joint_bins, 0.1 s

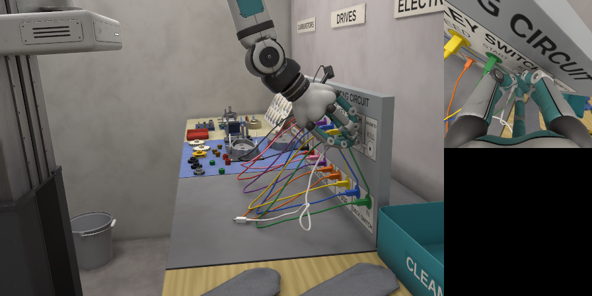R joints 18 58 105 -24 -29 118, 687 -149 212, 71 -2 -71, -25 -94 -22, 3, tips 0 -8 142, 7 -2 142, 4 7 142, -4 12 144, -11 -8 144. Torso joints 946. Base. Camera 375 -941 416, 4 97 -25, 100 -6 -6

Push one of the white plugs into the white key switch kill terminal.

128 128 127 128 129 128 41 128 128 128 128 128 128 128 128 128 128 128 128 128 128 128 128 128 128 128
